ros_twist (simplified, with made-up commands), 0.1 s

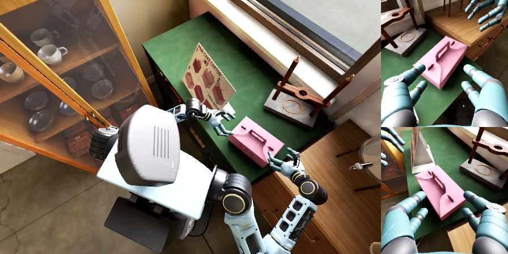R 332 -404 231, 67 41 -61, 52 -85 0, 69, tips 19 -42 131, 19 43 131, -19 43 131, -19 -42 132. L 401 -154 231, 16 -77 -62, -98 -20 0, 69, tips 19 43 131, 19 -43 131, -19 -42 131, -19 43 131. Base. Camera -10 -177 1065, 37 22 -90, 36 -93 -8

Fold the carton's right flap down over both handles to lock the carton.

finished: true
